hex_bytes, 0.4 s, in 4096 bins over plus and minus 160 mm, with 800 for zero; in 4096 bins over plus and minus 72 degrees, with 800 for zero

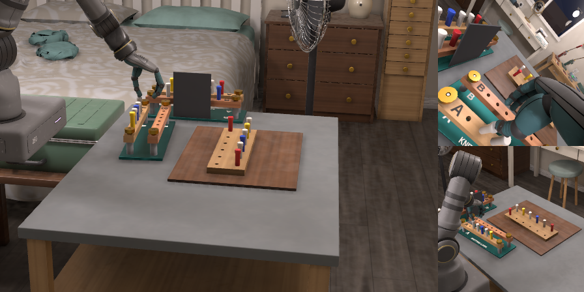R -182 541 1892, 0 100 0, 100 0 -5, 27, tips 13 20 104, 17 60 105, 4 60 105. Base. Camera 662, 1 34 94, 100 -2 0

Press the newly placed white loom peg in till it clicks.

7FF7EE893800800800A738037F2805800800800800800800800800800
